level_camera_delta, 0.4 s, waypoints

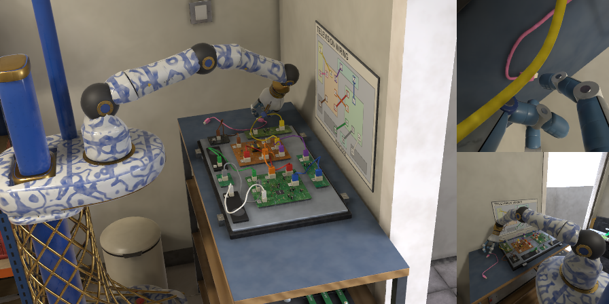R 56 1019 2091, -36 80 49, -51 -60 61, 33, tips 0 28 102, 15 9 146, -25 14 147. Base. Camera 1053, -3 49 87, 100 6 0

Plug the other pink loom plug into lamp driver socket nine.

R504523501498504502500t500500501i500500500m500500500 B500500500
